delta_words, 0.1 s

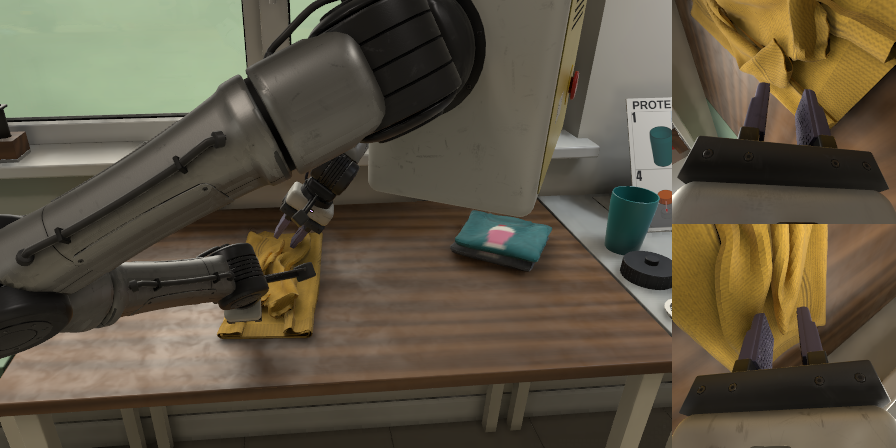R -103 537 990, -57 82 2, -82 -57 3, 28. L -153 532 757, -7 71 70, 8 71 -70, 30. Base. Camera 584, 0 46 89, 100 1 0

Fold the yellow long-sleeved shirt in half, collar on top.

R right 13 up 18 cw 1 L right 2 up 17 near 12 tipnear 1 B500500500
